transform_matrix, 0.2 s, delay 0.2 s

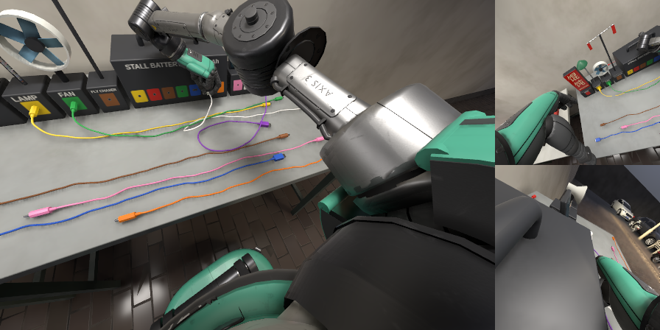R 646 -258 54, 5 -11 -99, -47 -88 7, 8, tips 10 39 123, 24 63 126, 4 61 124, -10 43 56, -22 41 51. L 405 260 441, 1 0 -100, -100 0 -1, 96, tips 15 12 123, 21 -106 124, 4 -106 125, -13 -107 122, -28 -104 102. Base. Head -34 46. Camera 148 -45 389, 41 -39 -82, -55 -82 12
right matrix: 0.882 -0.469 0.052 0.646 -0.462 -0.880 -0.109 -0.258 0.097 0.072 -0.993 0.054; gripper: 0.008; thumb: 0.010 0.039 0.123; index: 0.024 0.063 0.126; middle: 0.004 0.061 0.124; ring: -0.010 0.043 0.056; little: -0.022 0.041 0.051
left matrix: 0.001 -1.000 0.006 0.405 -1.000 -0.001 0.002 0.260 -0.002 -0.006 -1.000 0.441; gripper: 0.096; thumb: 0.015 0.012 0.123; index: 0.021 -0.106 0.124; middle: 0.004 -0.106 0.125; ring: -0.013 -0.107 0.122; little: -0.028 -0.104 0.102
base: 0.000 0.000 0.000
head: -0.601 0.801

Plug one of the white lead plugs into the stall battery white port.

right matrix: 0.884 -0.463 0.069 0.645 -0.455 -0.884 -0.103 -0.258 0.109 0.060 -0.992 0.054; gripper: 0.000; thumb: 0.017 0.052 0.118; index: 0.022 0.050 0.122; middle: 0.005 0.053 0.121; ring: -0.010 0.043 0.058; little: -0.021 0.041 0.052
left matrix: 0.001 -1.000 0.001 0.410 -1.000 -0.001 0.002 0.259 -0.002 -0.001 -1.000 0.439
base: 0.000 0.000 0.001
